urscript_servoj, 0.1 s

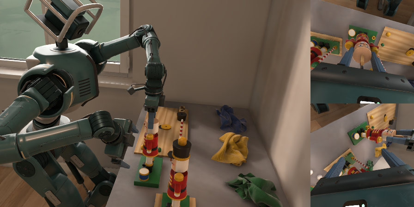R joints 132 100 -126 126 -63 65 -145, 356 -284 979, 26 63 -73, 10 73 67, 110. L joints 116 -2 -108 85 118 -75 79, 403 -85 975, 0 0 -100, 1 100 0, 51. Torso joints 345. Base. Camera 500 -1062 1501, -8 91 -41, 99 11 5
servoj([2.3020, 1.7429, -2.1963, 2.1964, -1.1059, 1.1400, -2.5278]) # right
rq_move(0) # right
servoj([2.0204, -0.0335, -1.8821, 1.4852, 2.0661, -1.3132, 1.3745]) # left
rq_move(138) # left
set_torso([0.345])
set_base([0.000, 0.000, 0.0000])

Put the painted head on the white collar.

servoj([2.0192, -0.0336, -1.8831, 1.4862, 2.0647, -1.3115, 1.3753]) # left
rq_move(108) # left
